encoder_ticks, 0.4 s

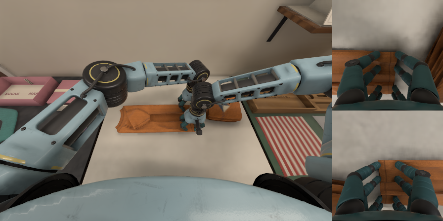R joints 109 38 -123 126 -90 64 173, 352 -119 21, 0 0 -100, -3 100 0, 29, tips 18 -22 131, 19 23 131, -19 23 131, -19 -23 131. L joints 90 -12 -105 57 -82 77 -20, 464 -117 21, -1 0 -100, 3 -100 0, 30, tips 19 23 131, 19 -23 131, -19 -23 131, -19 23 131. Torso joints 627. Base. Head 0 57. Camera 124 -1 514, 54 0 -84, 0 -100 0
3288,2480,644,3487,1019,2781,4014,29,18,-22,131,19,23,131,-19,23,131,-19,-23,131,3070,1906,850,2702,1120,2929,1825,30,19,23,131,19,-23,131,-19,-23,131,-19,23,131,627,0,0,2048,2048,2699

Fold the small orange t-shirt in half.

3276,2476,638,3479,1008,2772,4014,30,18,-23,131,19,22,131,-19,23,131,-19,-22,131,3059,1902,844,2693,1116,2921,1822,30,19,22,131,19,-23,131,-19,-23,131,-19,23,131,627,0,0,2048,2048,2699
